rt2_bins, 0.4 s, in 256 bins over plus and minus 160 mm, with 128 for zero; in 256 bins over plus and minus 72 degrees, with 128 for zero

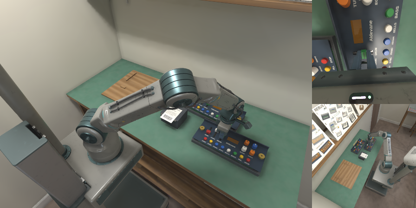R 472 -399 60, 0 1 -100, -100 0 0, 12. Base. Camera -137 -483 820, 56 46 -69, 59 -81 -6

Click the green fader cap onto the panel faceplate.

0 128 128 132 128 128 128 254 128 128 128
